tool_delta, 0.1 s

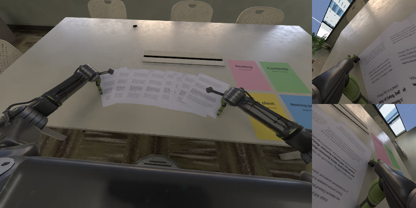R 394 580 364, 13 99 -6, 56 -2 83, 96, tips 15 -37 105, 21 130 107, 4 130 108, -13 131 105, -31 125 83. L -373 580 517, -13 99 -4, 38 2 -93, 96, tips 15 37 105, 21 -130 107, 4 -131 108, -13 -131 104, -31 -125 83. Base. Head 5 58. Camera 1325, 0 84 54, 100 0 0

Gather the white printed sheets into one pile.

R506497505499500499500t503503503i500499500m500500500r500500500l500500501 L504499503502500502500t501496504i500500500m500500499r500501501l500500499 B500500500 E500500
